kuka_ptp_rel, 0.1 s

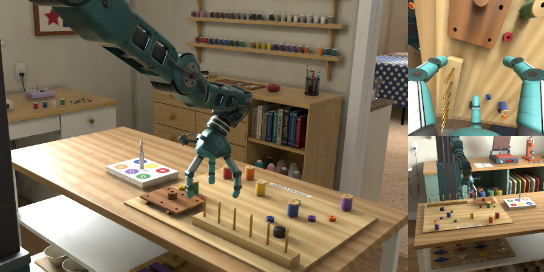R joints -3 51 26 14 -114 23, 543 43 930, -1 -2 -100, 95 -31 0, 116, tips 0 -68 153, 56 33 153, -56 33 153. Torso joints 811. Base. Camera -368 -689 1404, 74 62 -27, 65 -76 2

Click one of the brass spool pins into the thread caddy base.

PTP_REL {A1 0.57, A2 -0.44, A3 1.45, A4 2.18, A5 -0.22, A6 4.03}
GRIP(100.7)
SET_thumb({thumb_x 0.0, thumb_y 3.7, thumb_z 0.0})
SET_index({index_x -3.1, index_y -1.8, index_z 0.0})
SET_middle({middle_x 3.1, middle_y -1.8, middle_z 0.0})
